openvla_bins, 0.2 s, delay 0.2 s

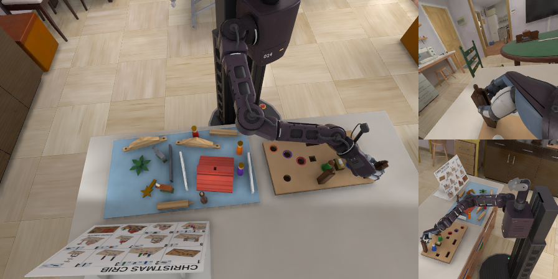R 556 93 759, 86 16 49, 10 88 -46, 17, tips 12 23 104, 20 52 106, 5 52 105, -8 36 47, -17 32 45. Base. Camera 1597, -7 -48 -87

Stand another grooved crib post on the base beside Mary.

128 126 125 128 128 128 6 128 128 128 128 128 128 128 128 128 128 128 128 128 128 128 128 128 128
